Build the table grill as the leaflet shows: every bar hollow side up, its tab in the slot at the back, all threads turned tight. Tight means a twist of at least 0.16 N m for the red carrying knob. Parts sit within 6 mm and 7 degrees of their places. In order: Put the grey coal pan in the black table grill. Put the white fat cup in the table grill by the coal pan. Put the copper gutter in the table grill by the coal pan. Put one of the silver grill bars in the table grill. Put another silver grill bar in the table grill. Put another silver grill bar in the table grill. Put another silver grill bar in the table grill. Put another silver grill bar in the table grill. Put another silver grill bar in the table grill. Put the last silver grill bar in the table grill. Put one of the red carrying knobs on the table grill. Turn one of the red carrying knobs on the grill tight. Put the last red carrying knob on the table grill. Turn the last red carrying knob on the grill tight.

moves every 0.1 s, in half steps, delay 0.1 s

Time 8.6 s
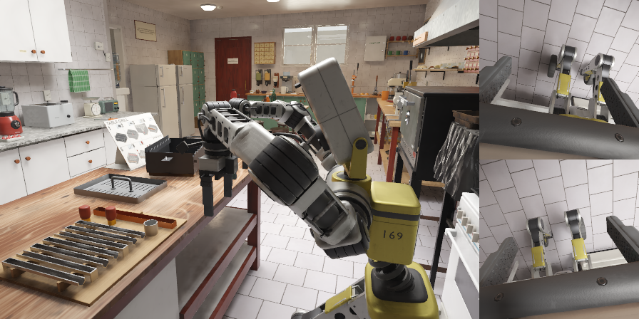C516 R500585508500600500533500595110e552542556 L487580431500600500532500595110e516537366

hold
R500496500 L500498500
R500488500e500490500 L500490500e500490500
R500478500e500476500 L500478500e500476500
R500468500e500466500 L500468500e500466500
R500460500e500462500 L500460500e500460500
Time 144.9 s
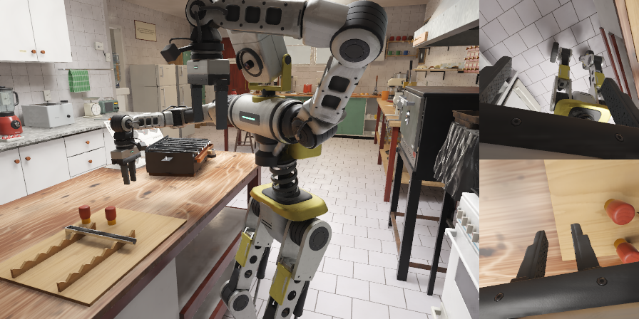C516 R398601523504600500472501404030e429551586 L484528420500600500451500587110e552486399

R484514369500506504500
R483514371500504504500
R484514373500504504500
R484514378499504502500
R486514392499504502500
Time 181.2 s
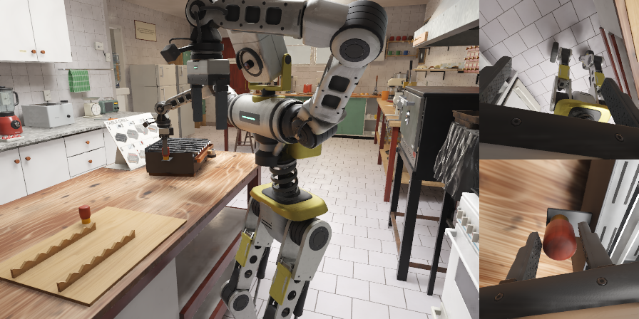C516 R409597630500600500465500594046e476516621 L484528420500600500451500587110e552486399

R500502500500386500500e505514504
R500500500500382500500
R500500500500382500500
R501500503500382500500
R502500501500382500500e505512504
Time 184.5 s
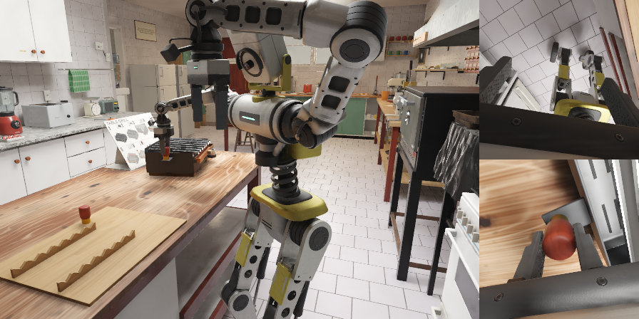C516 R409597630500600500544500590034e479526624 L484528420500600500451500587110e552486399

R500500500500618500500
R498500499500618500500
R498500499500618500500
R498500499500618500500e500498500
R498500499500618500500
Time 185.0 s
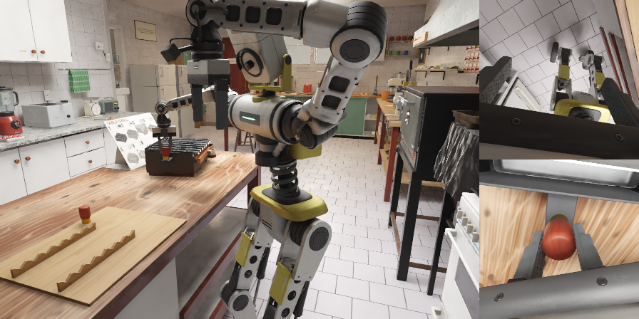C516 R409597630500600500599500512034e479525623 L484528420500600500451500587110e552486399

R498500499500618500500
R498500499500618500500e498496499
R498500499498618499500
R498500499498618499500
R498500499498618499500e496496498
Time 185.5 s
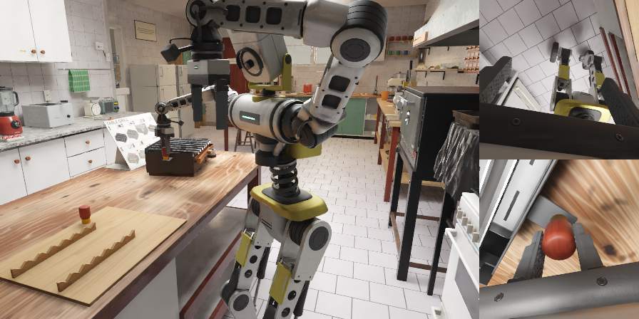C516 R409598630500600500546500411034e478523623 L484528420500600500451500587110e552485399

R498500499498620499500
R498500499498620499500
R498500499500618500500e498496499
R497500501500618500500
R497500501500618500500
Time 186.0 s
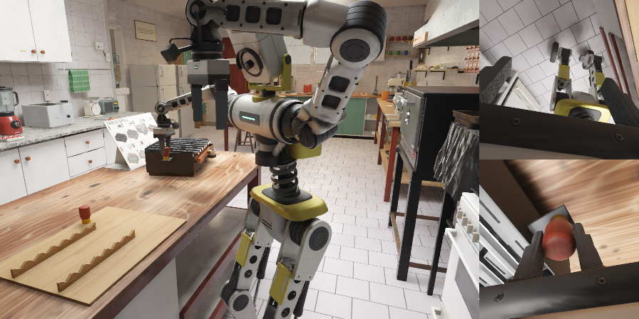C516 R409598630500600500441500419034e478522623 L484528420500600500451500587110e552486399

R497500501500618500500
R497500501500618500500e501494498
R497500501500620500500
R497498501500620500500
R497498501500618500500
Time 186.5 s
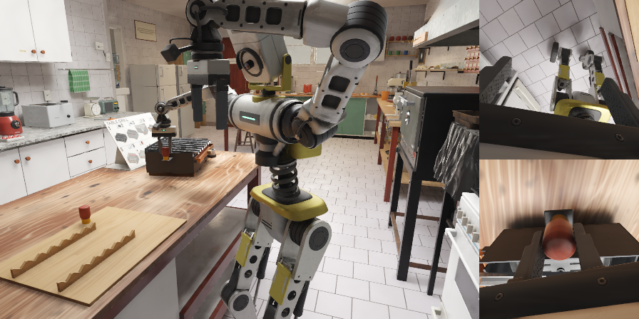C516 R409598630500600499400500506034e477520622 L484528420500600500451500587110e552486399

R499498502500618500500e496494498
R499498502500620500500
R500498500500620500500
R499500502501614498500e495490496
R500500500500572500500
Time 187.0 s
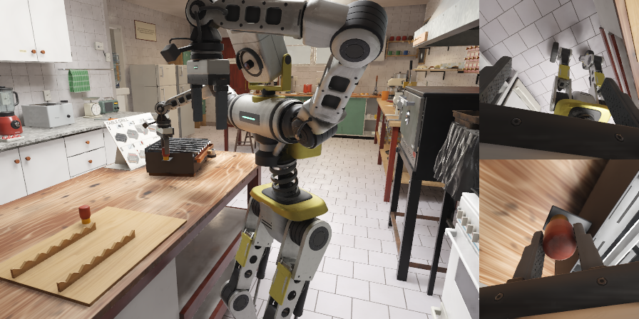C516 R409597630500600500459500591035e476517621 L484528420500600500451500587110e552486399

R500500500500528500500
hold
hold
R500500500498502499512
hold
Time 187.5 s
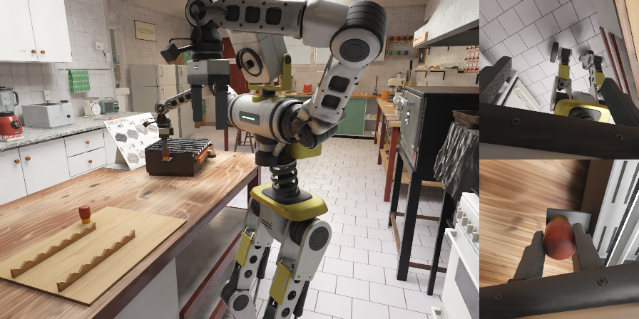C516 R409597630500600500479500598036e476516621 L484528420500600500451500587110e552486399

hold
hold
R500496500
R500466500
R500434500500496500500
R498416495502484501500e522484499
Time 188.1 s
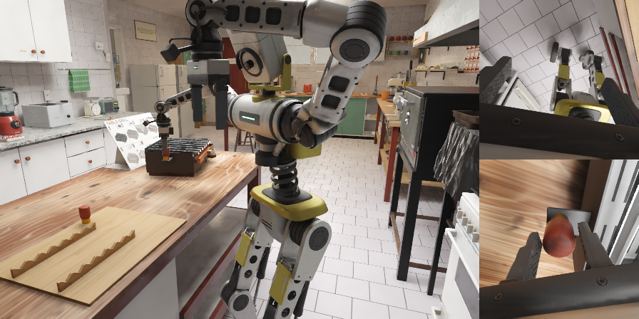C516 R409592630500600499480501598046e477514621 L484528420500600500451500587110e552486399

R496414489500468500500
R494438484500450500500
R491468481500438500510
R490488478500434500500
R490496478500434500500
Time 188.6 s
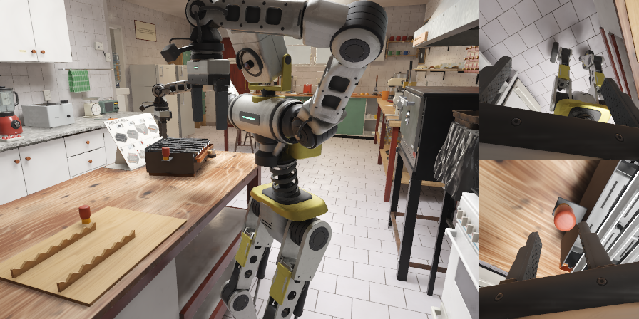C516 R407576626500600500442500581056e479513621 L484528420500600500451500587110e552486399

R490500478500432500500e492514503
R491504481500432500500e492516503
R490512480500434500500e490514502
R491520481500436500500e488512501
R494536484500450500500e493512501
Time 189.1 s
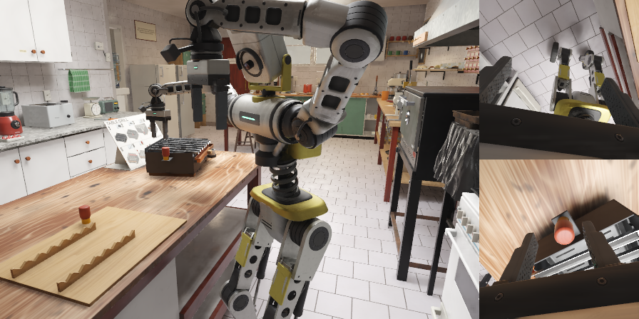C516 R405578621500600500405500532056e476516621 L484528420500600500451500587110e552486399

R495544487500466500500
R496530494500482500500
hold
hold
hold
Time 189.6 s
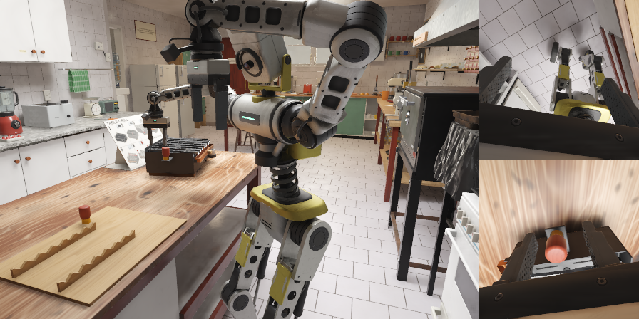C516 R404585618500600499400500510056e475518621 L484528420500600500451500587110e552486399

B500500503
B500500511
B500500524
R499500497 L501500498 B500500536
R499500497500498500500 B500500547
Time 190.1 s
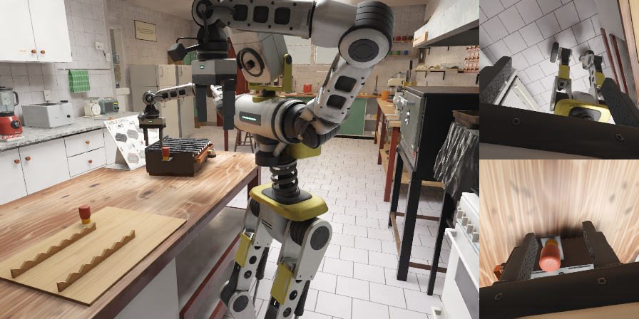C516 R399585612500600499400500505056e471518619 L488528418500600500446500584110e556486400

R499500497 B500500557
L503500499 B500500565
B500500570
B500500574
R500500500 B500500577
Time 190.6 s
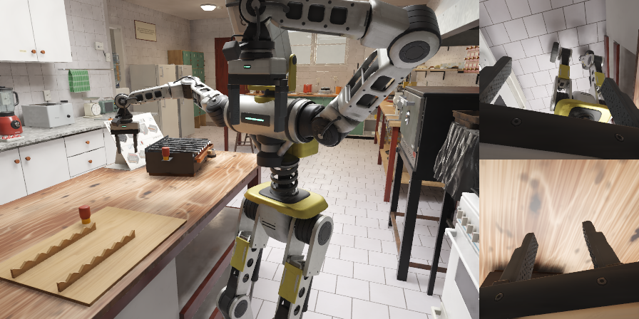C516 R376585573500600500402500478056e443518598 L514528409500600500426500568110e585486411

B500500577
B500500574
R500500500 B500500570
B500500564
B500500555
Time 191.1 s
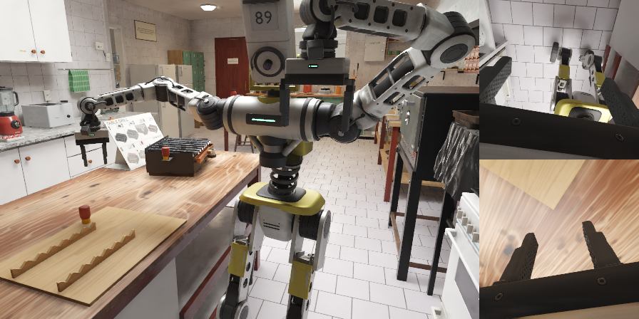C516 R365585529501600500412500452056e422518571 L542528408500600500411500545110e610486429

B500500545
R499500502 L497500501 B500500535
B500500523
R501500503 B500500510
R500500504 L498500499
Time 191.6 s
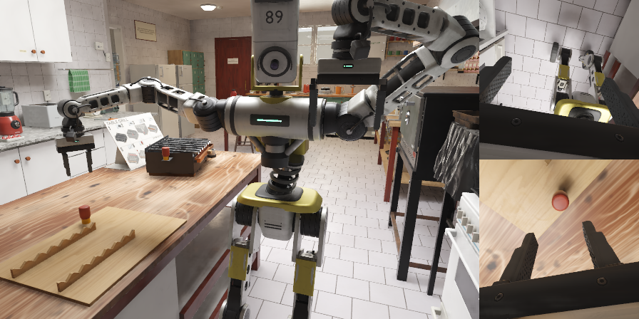C516 R363585510501600500418500443056e416518559 L553528410500600500406500535110e618486438

hold
hold
hold
R500526496
R499554493
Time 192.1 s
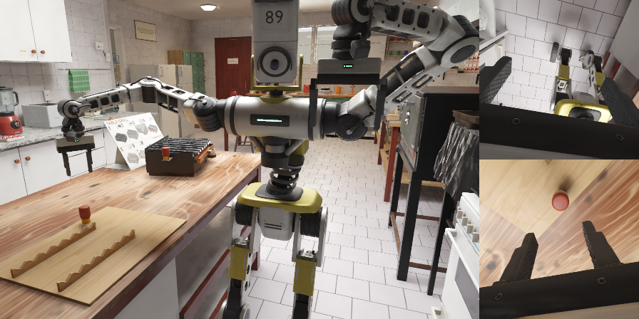C516 R363587510500600500418500443056e416518558 L552528410500600500406500535110e618486438

R499576493
R498582495
R501574498
R500558500501500503500
R500532500
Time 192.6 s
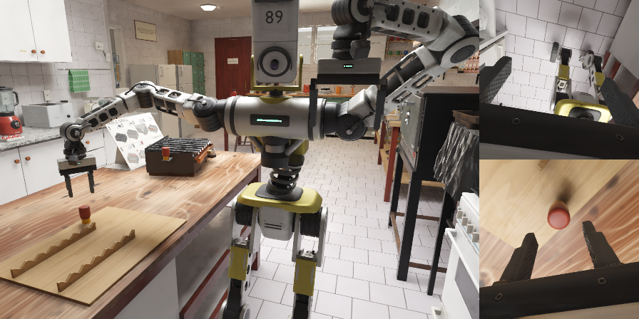C516 R363605509501600500418500443056e412522555 L552528410500600500406500535110e618486438

hold
hold
hold
R502532501498500499500
R501562503
R499570502
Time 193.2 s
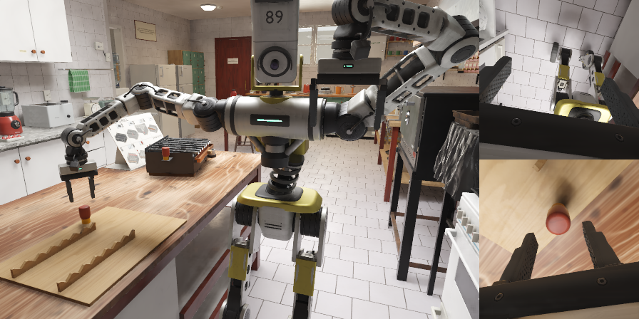C516 R364612509500600500418500443056e410524552 L553528410500600500406500535110e618486438

R499558502
R500534500
R500510500499500502460
R502500501500500500460
R500500500500500500460
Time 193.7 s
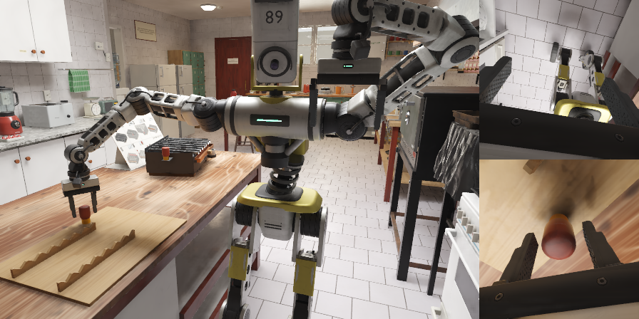C516 R363622509500600499418499443037e409527550 L552528410500600500406500535110e618486438

R500500500500500500490
R500494500500500500490
R500462500500500500490
R499428502500496500500e518482528
R501414521500474500500e525472536
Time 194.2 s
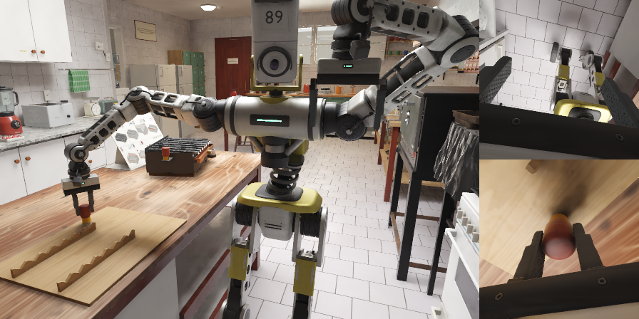C516 R363617510500600499418499442034e411525553 L552528410500600500406500535110e618486438

R503420541500450500500e532464539
R503444554500436500500e532472537
R503468556500430500500e529482533
R504482557500428500500e526488530
R504484559500428500500
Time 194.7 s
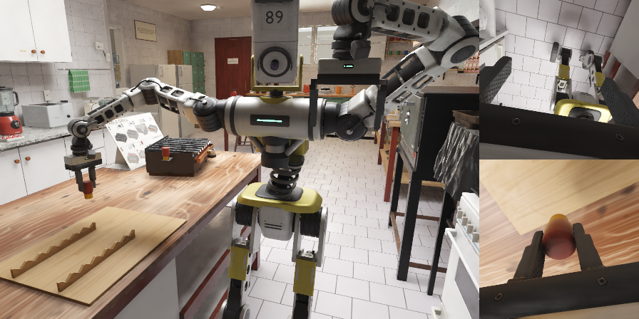C516 R364601522500600499458499409034e419518562 L552528410500600500406500535110e618486438

R504484559500428500500
R504484559500428500500
R504484559502428501500
R504484559502428501500e529504529
R504484559500428500500
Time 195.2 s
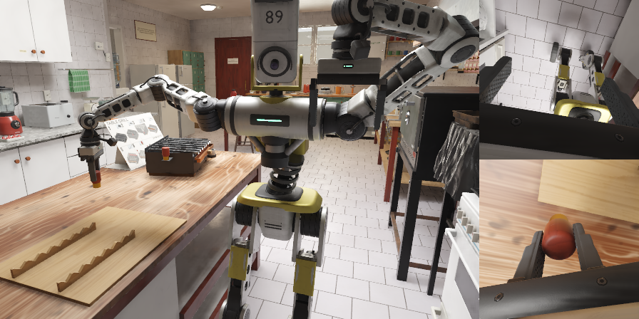C516 R365597538500600500524500403034e426517570 L552528410500600500406500535110e618486438

R504486559500428500500
R504484559500426500500
R504484559500426500500
R504484559500428500500
R505484560500428500500e524512520
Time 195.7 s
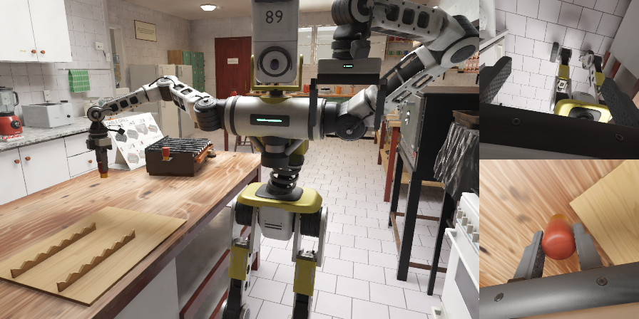C516 R366593552500600499575500434034e431517574 L552528410500600500406500535110e618486438

R504484559500426500500
R504484559500426500500
R504484559502428501500
R504484559501428503500
R504484559500428500500
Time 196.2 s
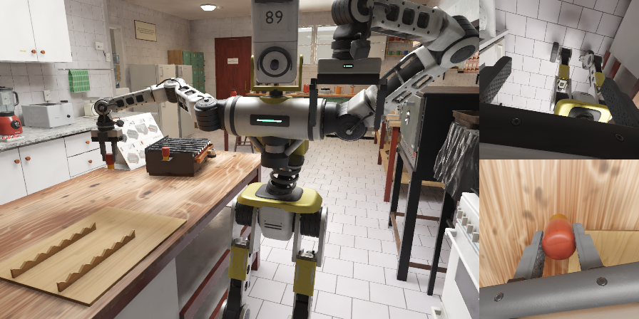C516 R367589568500600500600500496034e437520579 L552528410500600500406500535110e618486438

R504484559500428500500
R503484556500426500500e507516508
R504484559502426501500
R504484559502428501500
R503484556500432500500
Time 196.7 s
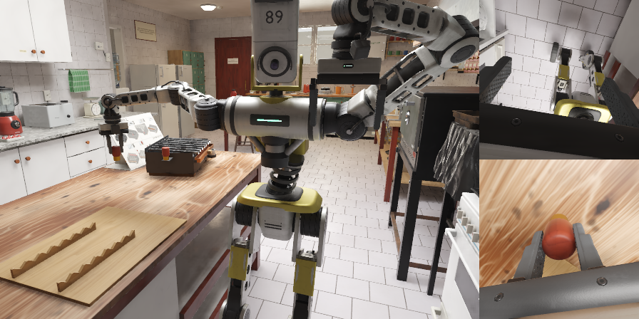C516 R368585584500600499580500560034e440523581 L552528410500600500406500535110e618486438

R502486547500440500500
R503490537500452500500
R501494521500472500500
hold
R500500500
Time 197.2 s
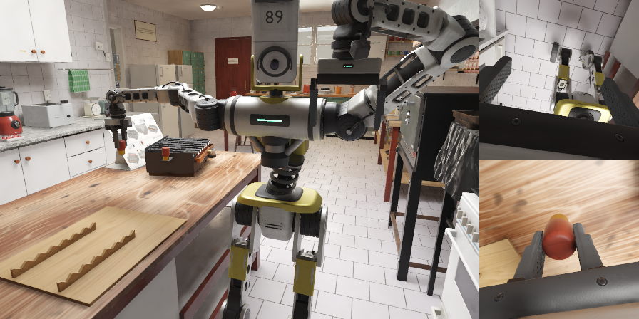C516 R368581596500600499543501590034e439524581 L552528410500600500406500535110e618486438

hold
hold
hold
B498500500
B494500500
B487500500
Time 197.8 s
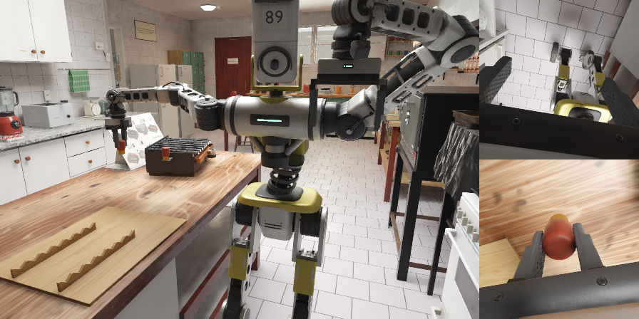C516 R369581596500600499543501590034e439524582 L553529411500600500406500535110e618486439

B479500500
B471500499
B465500499
B459500500
B454500500
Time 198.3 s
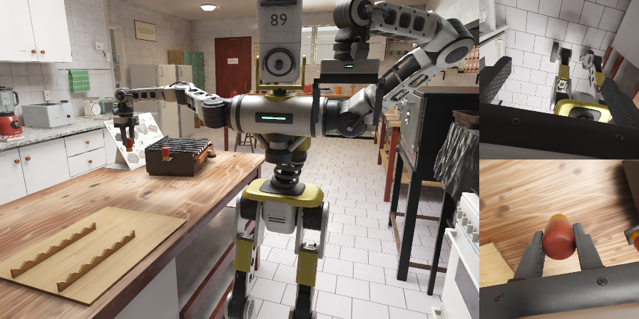C516 R374581610500600499543501590034e444524593 L557528424500600500406500535110e622486450

B448500499
B444500499
B439500500
B436500500
B433500499
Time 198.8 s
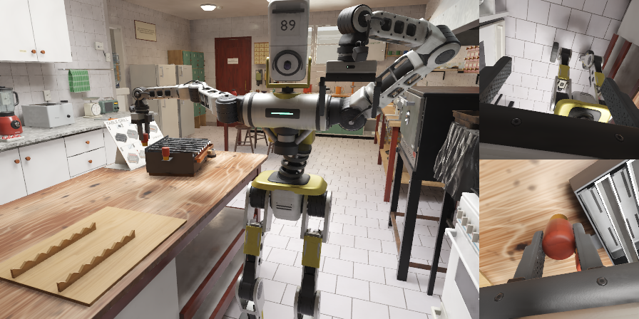C516 R386581642500600499543501590034e456524627 L569529456500600500406500535110e635486484

B430500499
B429500499
B428500499
B428500499
B428500500
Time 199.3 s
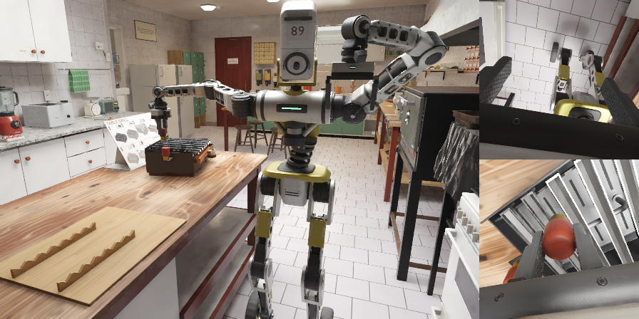C516 R398581675500600499543501590034e467524656 L581528488500600500406500535110e645486512

B430500500
B432500499
B435500499
B438500500
B442500500
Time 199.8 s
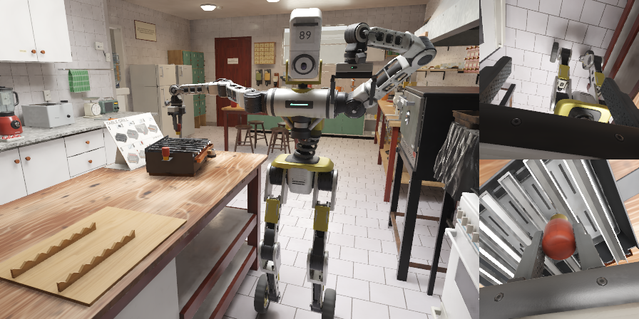C516 R413581713500600499543501590034e483524698 L595528526500600500406500535110e661486554

B447500499
B453500499
B458500500
B464500500
B470500500
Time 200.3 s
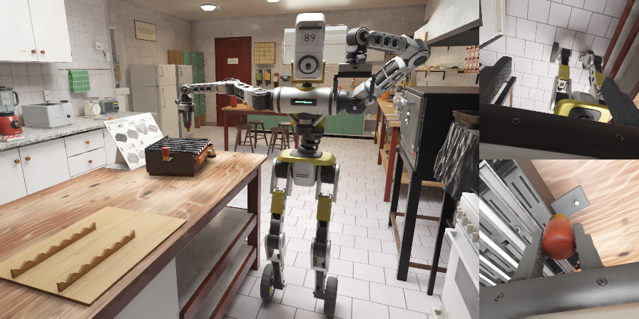C516 R422581737500600499544501590034e492524721 L604528550500600500407500536110e670486577

B477500499
B484500500
B492500500
hold
hold
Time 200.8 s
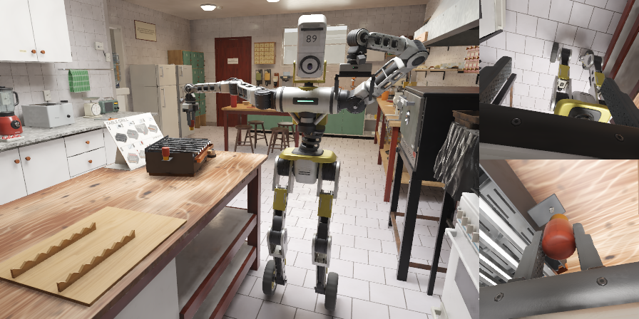C516 R425581744500600499544501590034e495524728 L607528557500600500407500536110e672486584

hold
hold
hold
hold
R493522490502500501500
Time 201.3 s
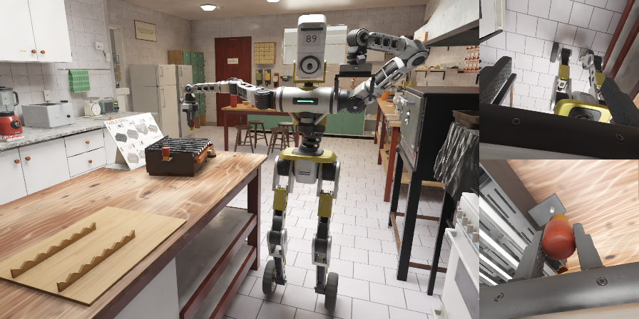C516 R425581744500600499544501590034e495524728 L607528556500600500407500536110e672486584

R486542483
R489550486
R495544496
R501534498
R503526499
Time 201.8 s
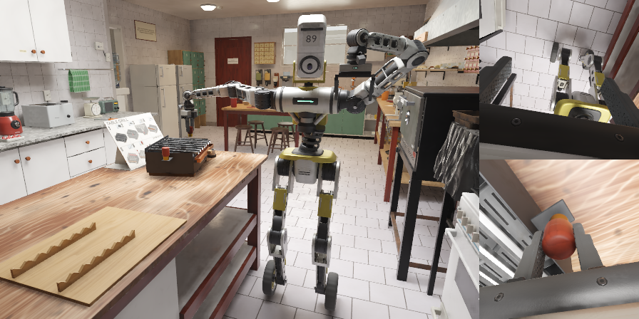C516 R423593741500600500544500590034e493528728 L607528556500600500407500536110e672486584

R500522500
R499520502
R500512500
hold
hold
R502502501500548500500
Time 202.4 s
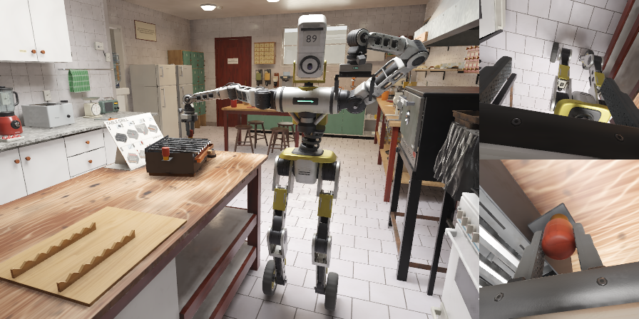C516 R423597741499600500544500590034e493530728 L607528556500600500407500536110e672486584

R502502501500598500500
R502502501500618500500e500496500
R502502501500618500500
R502502501500618500500
R502502501500620500500
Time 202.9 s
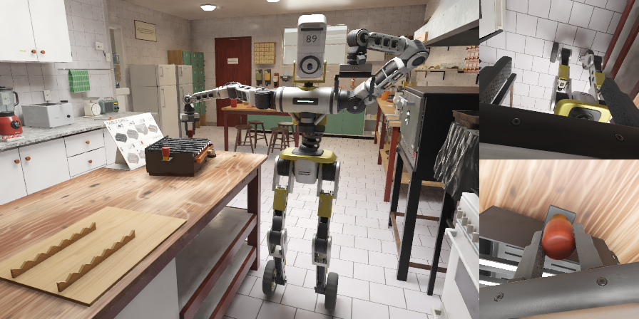C516 R423597741499600501598500522034e492528727 L607528556500600500407500536110e672486584

R502502501498620499500
R502502501499618502500e497496501
R502502501500618500500
R502502501500620500500
R502502501500620500500
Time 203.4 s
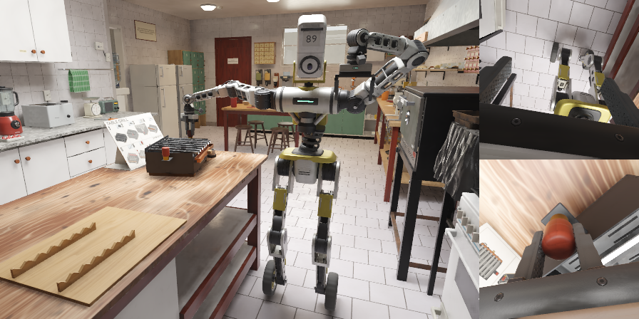C516 R422597741499600500564501423034e491525726 L607528556500600500407500536110e672486584

R502502501500618500500
R502502501500618500500e499492497
R503502499498618499500
R503502499498618499500
R503502499498618499500
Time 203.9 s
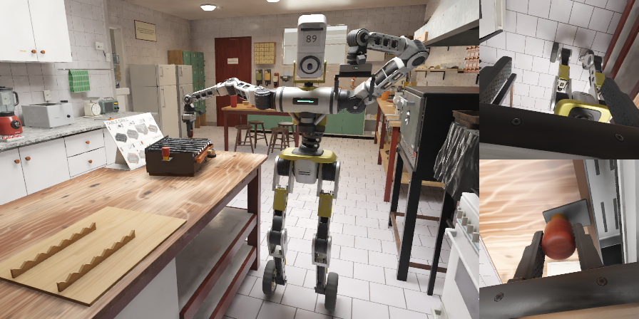C516 R422597741499600501470500405034e491523725 L607528556500600500407500536110e672486584

R503502499498620499500
R503500499498620499500
R503500499498618499500e496490494
R503500499499618502500
R503500499499618502500
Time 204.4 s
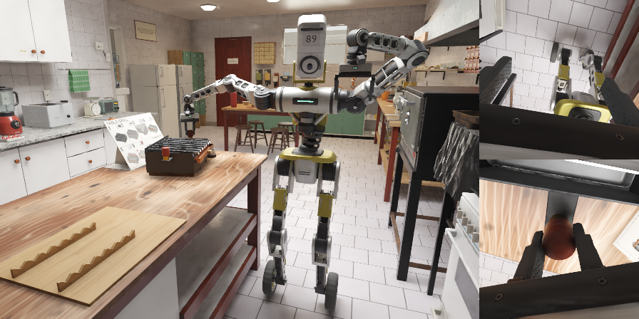C516 R423597741500600500400500495034e488518723 L606528556500600500407500536110e672486584

R503500499500618500500
R501500498500618500500
R501500498500618500500
R501500498500618500500e490488489
R500500500499610502500
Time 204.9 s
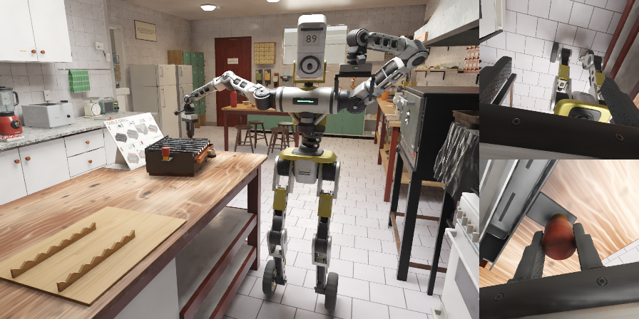C516 R423597741500600501441499581034e486514719 L607528556500600500407500536110e672486584

R500500500499568502500
R500500500500524500500
hold
hold
R500500500500500500512
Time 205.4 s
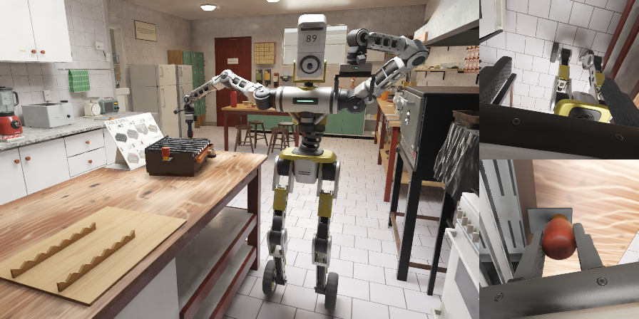C516 R423597741499600501490499599034e484512718 L607528556500600500407500536110e672486584

hold
hold
hold
R502500501500492500500
R500500500500450500500
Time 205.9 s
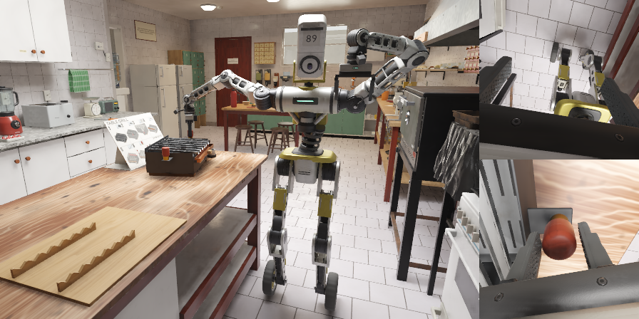C516 R423597741499600501487499599046e485512718 L607528556500600500407500536110e672486584

R500500500500406500500
R500500500501384498500
R500500500501380498500
R500500500500380500500e514520517
R500500500500380500500
